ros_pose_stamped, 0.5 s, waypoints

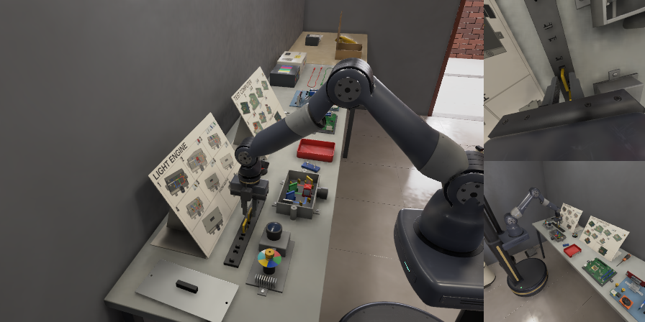R 594 -129 44, 0 0 -100, -98 19 0, 21. Base. Camera 508 721 771, 11 -84 -53, -99 -11 -2
pose: {position: {x: 0.5941, y: -0.1292, z: 0.0441}, orientation: {x: -0.635, y: 0.772, z: 0.000, w: 0.001}}
gripper: {position: 0.0210}
base: {forward: 0.0000, left: 0.0000, turn_left: 0.000}

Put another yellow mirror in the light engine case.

pose: {position: {x: 0.5937, y: -0.1288, z: 0.0443}, orientation: {x: -0.635, y: 0.772, z: 0.000, w: 0.001}}
gripper: {position: 0.0000}
base: {forward: 0.0000, left: -0.0002, turn_left: 0.000}
